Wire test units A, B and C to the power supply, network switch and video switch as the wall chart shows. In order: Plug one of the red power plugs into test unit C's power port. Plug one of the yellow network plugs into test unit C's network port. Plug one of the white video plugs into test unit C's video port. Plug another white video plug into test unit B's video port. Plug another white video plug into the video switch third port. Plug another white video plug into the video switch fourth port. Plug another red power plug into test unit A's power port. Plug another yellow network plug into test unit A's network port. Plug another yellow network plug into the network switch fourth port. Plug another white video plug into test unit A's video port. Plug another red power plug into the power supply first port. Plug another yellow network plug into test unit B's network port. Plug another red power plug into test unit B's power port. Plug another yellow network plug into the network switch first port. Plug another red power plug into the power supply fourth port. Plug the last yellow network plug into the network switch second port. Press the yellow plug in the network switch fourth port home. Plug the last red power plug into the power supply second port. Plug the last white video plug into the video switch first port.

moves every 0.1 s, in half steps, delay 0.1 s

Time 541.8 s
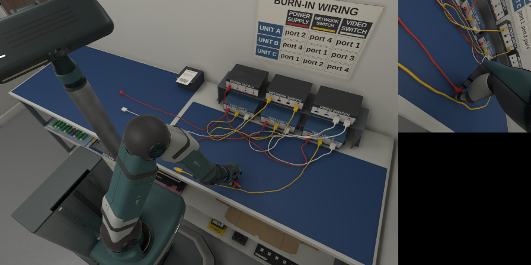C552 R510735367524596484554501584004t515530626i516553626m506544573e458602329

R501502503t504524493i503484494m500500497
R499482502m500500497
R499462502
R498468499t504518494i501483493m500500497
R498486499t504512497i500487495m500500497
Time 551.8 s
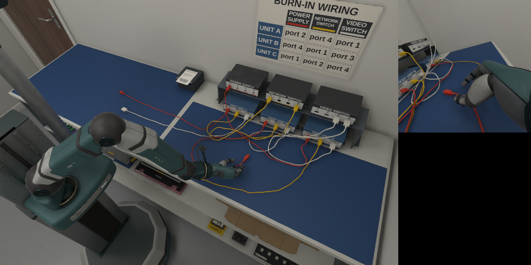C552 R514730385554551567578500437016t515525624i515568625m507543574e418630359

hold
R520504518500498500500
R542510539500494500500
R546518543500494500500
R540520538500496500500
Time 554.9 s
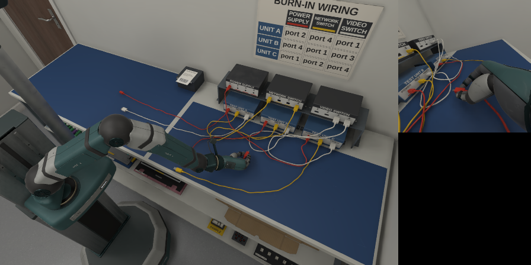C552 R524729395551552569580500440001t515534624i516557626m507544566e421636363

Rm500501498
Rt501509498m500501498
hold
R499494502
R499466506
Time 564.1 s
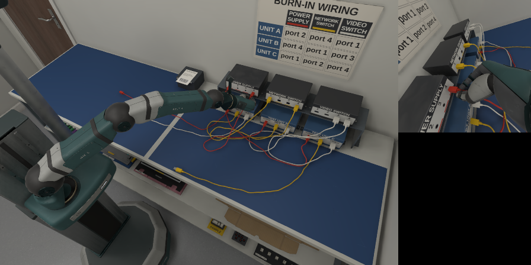C552 R534700451529549582581533452000t515536624i516555626m506544574e417643383

R502502510t500503499i501493498
R501502512500498500500t501510496i502485496m500500498
R500502511t502516493i504478492m500500497
R500500513t502519492i504477490m500500497
R500500515i504478491m500500497
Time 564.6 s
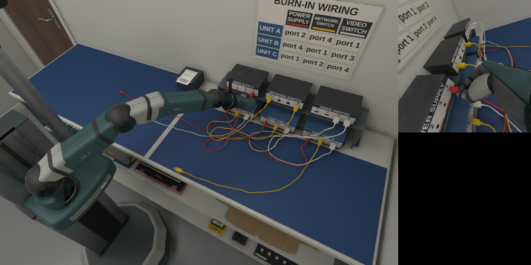C552 R534700452529549582581533452000t515537624i516553626m506544572e418645383

R500498515m500500497
R501498518m500500497
R502500519t503519493m500500497
R505500518
R502500519m500500497
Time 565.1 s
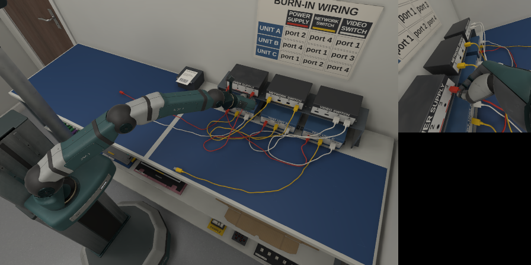C552 R534700452528549582581534452000t514537624i516553626m506544568e418646383

hold
Ri504478490m500500497
hold
hold
R500500509t503517494i504480492m500501500
R499500502500500500500t502508497i502492496m500500504
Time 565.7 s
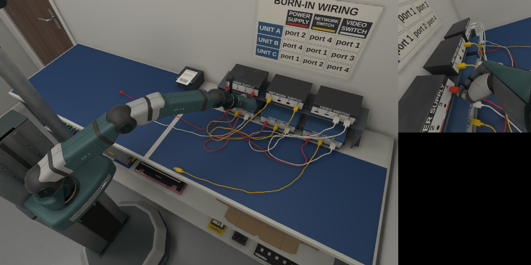C552 R534700452528549582581534452000t514537624i516553626m507544564e418646383

R497500501t501497500i500505499m500498507
R497498501t501493500i499511500m500499508
R498496499500500500500t500492500i498510499m500498504
R498492495t500494501i499508500m500500502
R493478486t500498501i500502500m500500502
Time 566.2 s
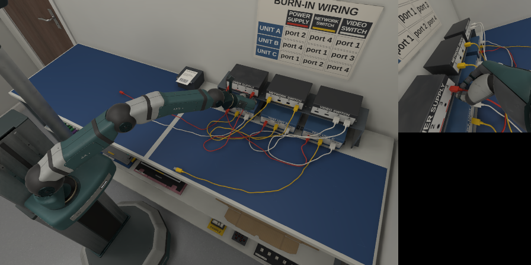C552 R534700452529550582581533452006t515532624i516562625m507543572e418645383

R488460477500502500500
R479446464500504500500t500501500m500501502
R474446455i500499500
R474454460500502500500
R479466473500502500500
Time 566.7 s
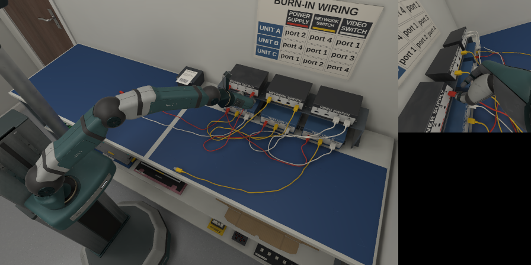C552 R530689444531549581580533450009t515530625i516564625m507543574e413631379

R489482486
R497494497499500502500
hold
hold
R479506479484488493500t500494500i500505500
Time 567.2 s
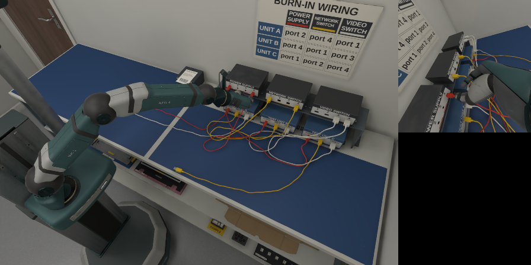C552 R528684440532550581579534449009t515530625i516564625m507543574e410626376

R454514455465476486500
R435518435450464479500
R424522426438456476500i499502500
R416526424434452477500
R414528424434452477500
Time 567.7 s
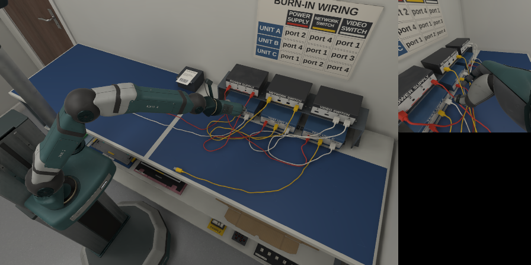C552 R514689427522572566593505464017t515525625i516569625m507543574e401614370

R412530423433450478500
R411532425432450480500
R411532425432448480500
R411532425432448480500
R409534424432448480500
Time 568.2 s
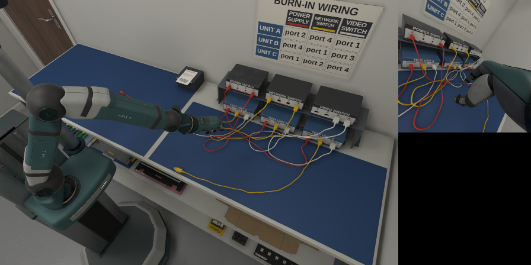C552 R488699402522597515594475524017t515524625i515569625m507543574e384600360

R409536424433448483500
R411536425433450483500
R415536426437452484500
R430532437449460488500
R449524453462472492500
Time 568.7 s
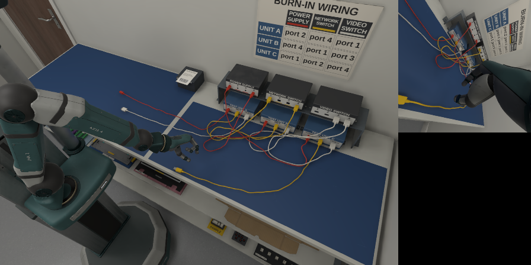C552 R466708382540588475570488571017t515524625i515569625m507543574e374595355

R475512473477484496500
R493504490
hold
R501500498
B499500500
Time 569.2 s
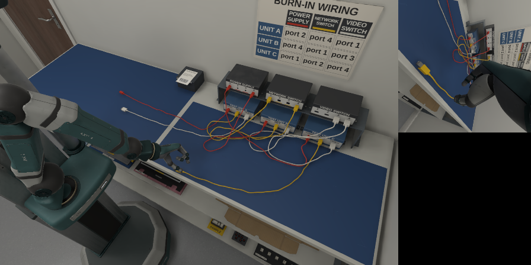C552 R460711375548581465559500581017t515524625i515569625m507543574e371594354

B490500500
B477500501
B467500502
B467500502
B478500501
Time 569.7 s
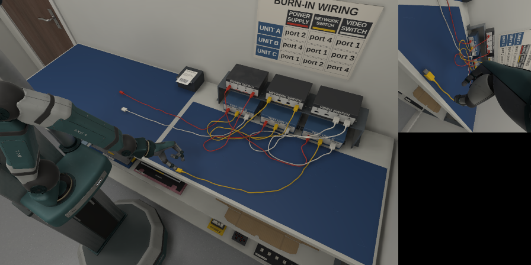C552 R452711380548581465559500581017t515524625i515569625m507543574e364594358

hold
hold
hold
hold
hold
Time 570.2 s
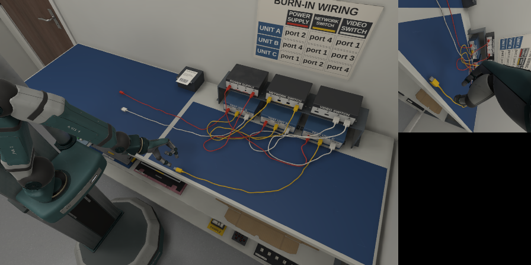C552 R448711382548581465559500581017t515524625i515569625m507543574e359594361

hold
R499516502
R498532505500498500500
R500538509
R500534509500498500500
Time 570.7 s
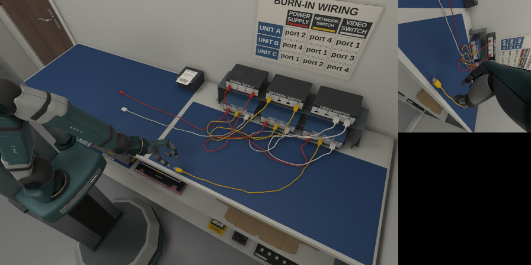C552 R447714383548581466558500581017t515524625i515569625m507543574e362595362

R498520504
R497506501
hold
hold
R503532503490488482500
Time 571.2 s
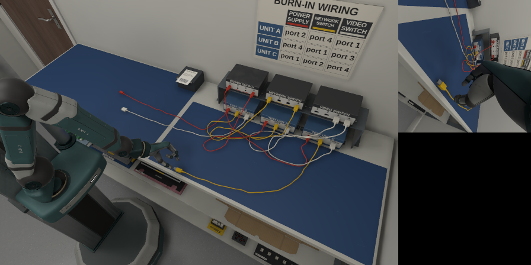C552 R447719384548581466558500582017t515524625i515569625m507543574e367597364

R505562504482476468500
R505570504482478468500
R503562503486484474500
R500546500491492485500
R500532500
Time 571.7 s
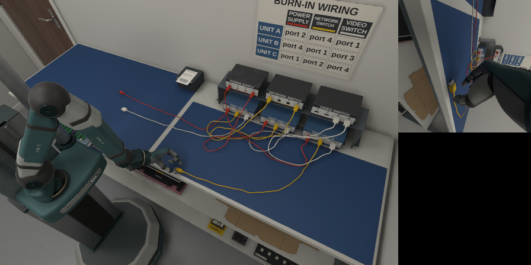C552 R449733385570562466544500590017t515524625i515569625m507543574e388611371

R500516500
hold
R498500499
hold
Rt500507500i500495500
hold
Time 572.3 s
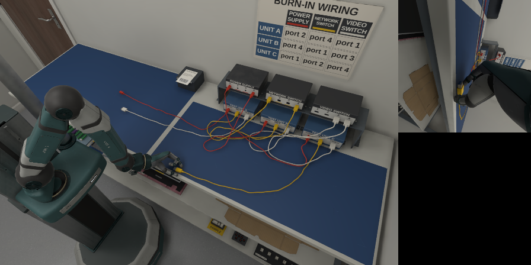C552 R449736385571562466544500590017t515525625i515569625m507543574e390613372

Ri500494500
Rt500506500i501494500
Rt500505500i501494500
Rt500505500i501494500
Rt500504499i500496499
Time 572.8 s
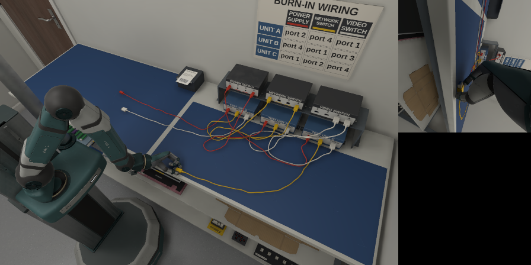C552 R449736385571562466544500590005t515533625i516561626m507543574e390613372

Rt501509496i502490496m500500497
Rt501515494i502485494
Rt501516494m500500497
Ri502485495m500500497
Rm500500497
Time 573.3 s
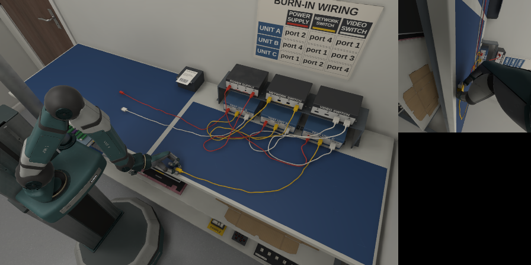C552 R449736385571562466544500590003t515534624i516560625m507544572e390613372

R500496500m500500497
R500478500t502515495m500500497
R500460500
R498468499m500500497
hold
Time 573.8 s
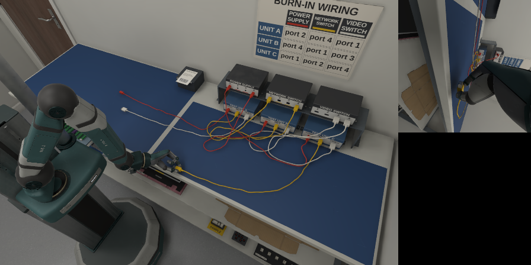C552 R449730385571562466544500590003t515534624i516560625m507544567e384608370

Rm500500497
R500500500
hold
R502498505506504511500m500501499
R506494511516516532500
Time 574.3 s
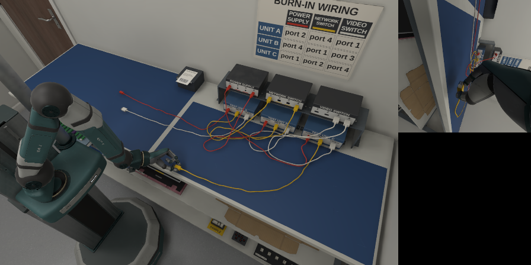C552 R449730385571562466544500590003t515534624i516560625m507544564e384608370

R508490517526528549500
R509490524529540562500
R512490527528550570500
R512490527523556570500
R511492529518560567500
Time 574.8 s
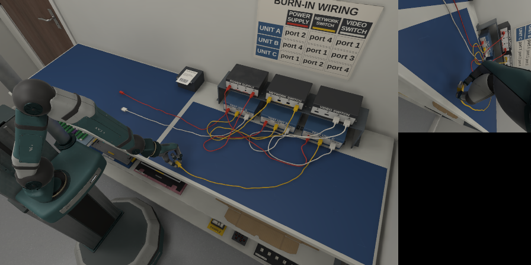C552 R450729391516594470571511570003t515534624i516560625m507545563e377603368

R510498526510564564500
R508500526504568563500
R508502526497570560500
R507502523489570559500
R505504522480572554500
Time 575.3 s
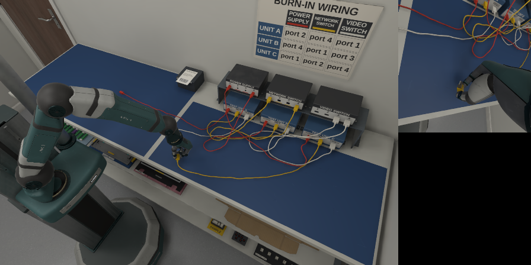C552 R450728398452587486583550525003t515534624i516560625m507545563e388612372

R503504523472570551500
R501504522464568550500
R505508527460560544500
R516516533461548537500
R523522537471530526500
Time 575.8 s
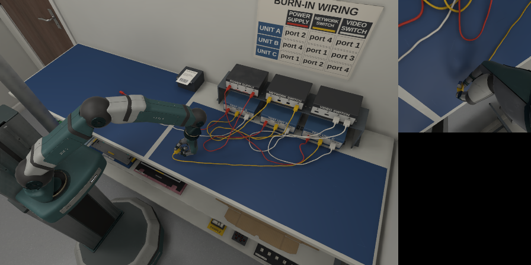C552 R450728406417554511547580461003t515534624i516560625m507545563e405635380

R525526536486510511500
R520518524
R509508509
R504502500
hold
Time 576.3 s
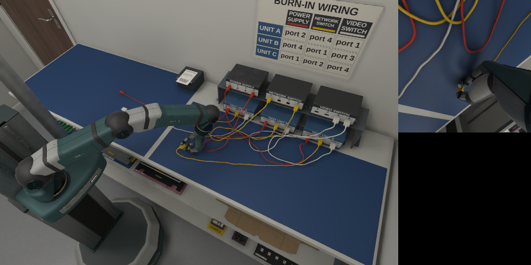C552 R455733414413546515532577445003t515534624i516560625m507545563e412657386

hold
Rt502511497i502489496
Rt500503499i500497499
Rt500499500i500501500
Rt500497500i500503500
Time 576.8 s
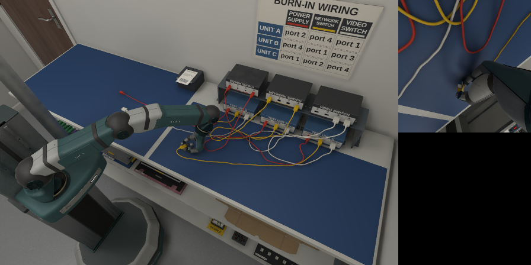C552 R455733413413546515532578446005t515533624i515561626m507545563e412657386

Rt500495500i500505500m500500501
Rt500490500i500510500m500501504
Rt500493500i499507500m500500505
Ri499507500m499499508
Ri499507500
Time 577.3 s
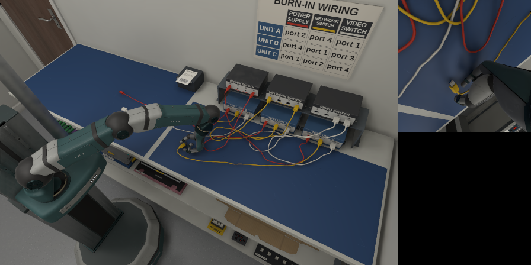C552 R455733414413547515532578446016t515524624i516566625m507545567e412657386

Rm499500502
R502498496i499508501m500500502
R504478491i499509501m500500502
R507458484502504496500
R508446477506510476500i500500501m500500502
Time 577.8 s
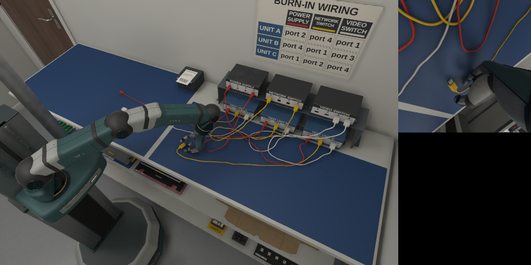C552 R456729412413547516532578446020t515524624i515573625m506544573e411656385

R508444473513514457500i500496500
R507450466518518442500
R507464461522522428500
R506474459524524423500
R504478458526526419500i500499500
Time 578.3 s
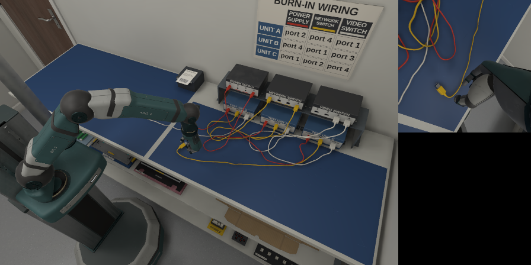C552 R460719404450578537559562449019t515524624i515571626m506544574e396620374

R506480457528526418500
R507482455527524420500
R508486453527522420500
R507490455529520421500
R507494461527518431500
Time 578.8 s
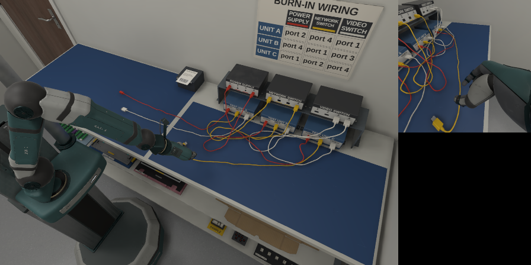C552 R465713393530572563580517443018t515524624i515570626m506544574e374601363

R508498468522514442500
R506500476516508461500
R502502490506504481500
hold
hold
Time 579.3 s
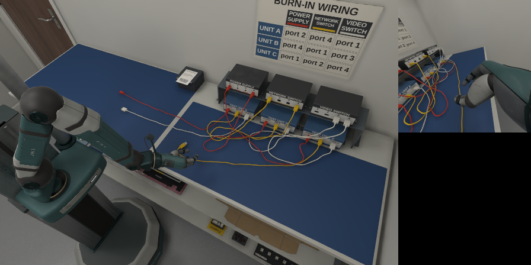C552 R467711388553552567579499438018t515524624i515570626m506544574e382605363

hold
hold
B499500500
B491500500
R500500500 B478500500
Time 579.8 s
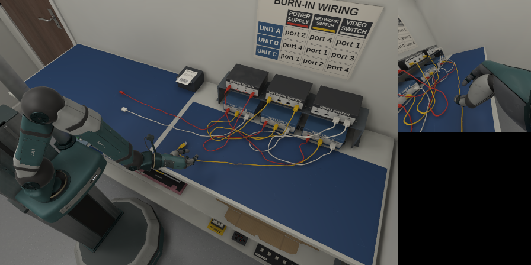C552 R466711388553552567579500438018t515524624i515570626m506544574e381606364

R497498503500500500500 B463500500
B452500501
B446500500
B447500500
B452500500
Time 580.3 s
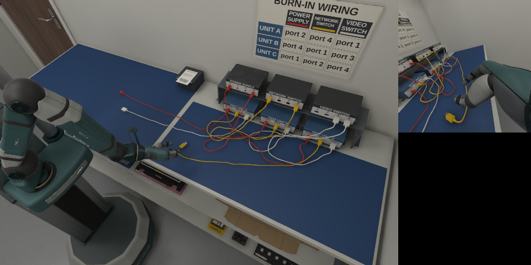C552 R446711400553552567579500438018t515524624i515570626m506544574e364606374

B462500500
B476500500
hold
R503502497
hold
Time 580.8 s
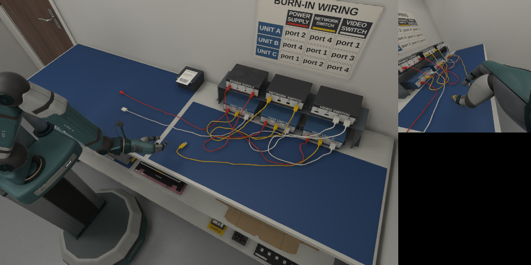C552 R434711407553552567579499438018t515524624i515570626m506544574e350606382

hold
R506520496500502500500
R518544490
R525562487500504500500
R526570486500504500500
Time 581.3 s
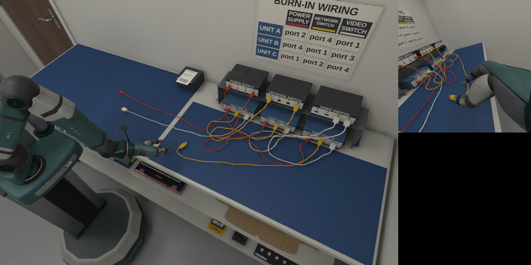C552 R437718406554552567578500437018t515524624i515570626m506544574e354609382

R522562486500504500500
R517546488
R508522493
R502506496
hold
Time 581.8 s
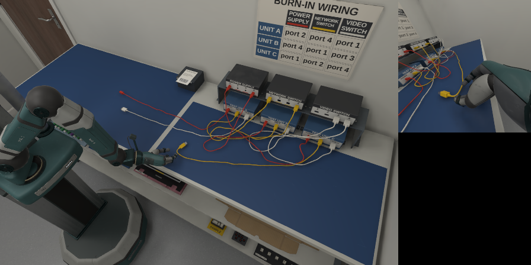C552 R441730403555552565576500436018t515524624i515570626m506544574e366620383

R501500498
R501494498t500498500i500501500
R500466500
R496438509494496499500i500501500
R481436546471476502500
R468450589448456503500
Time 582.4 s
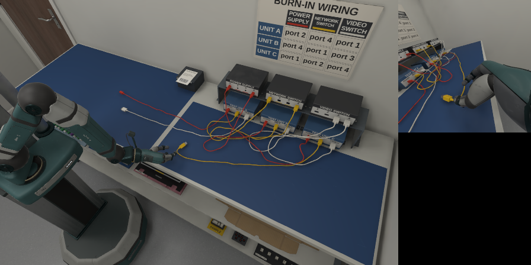C552 R441721405553555565579497438021t515522624i515571626m506544575e357612383

R462466612437444502500
R458478617434438501500
R453482619435436497500
R445484620439432494500
R440486618441430491500
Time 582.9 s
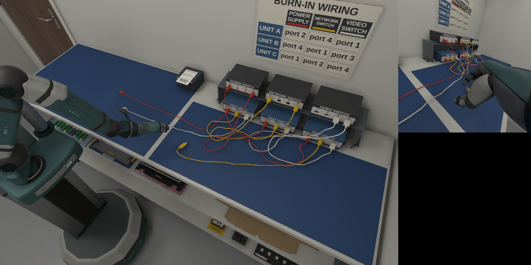C552 R429715433523588541597475497021t515522624i515571626m506544575e343603391

R435488613441428489500
R431488609444428488500
R425490607447426487500
R422490605450424484500
R420492598453426483500
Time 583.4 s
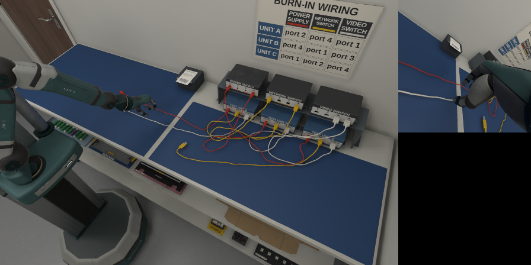C552 R413712457519598507575481564021t515522624i515571626m506544575e335601397

R430494582463436485500
R444496565473450488500
R467498540485470493500
hold
hold
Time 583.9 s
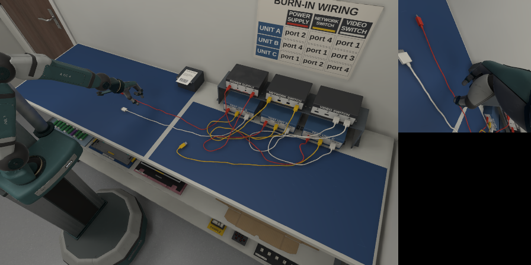C552 R398710475533594489531500595021t515522624i515571626m506544575e330601404

R497500503
R497500503500500500500
hold
R500500500 B501500500
B505500500
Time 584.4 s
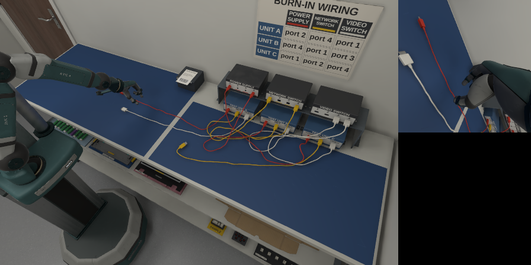C552 R398711475533594489531500595021t515522624i515571626m506544575e330601404

B510500500
B516500500
B521500500
B526500500
B531500500
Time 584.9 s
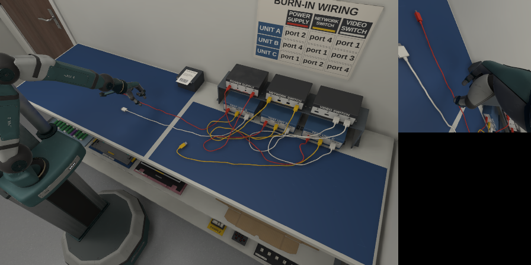C552 R405711471533594489531500595021t515522624i515571626m506544575e339601399

B536500499
B541500499
B545500499
B549500500
B553500500
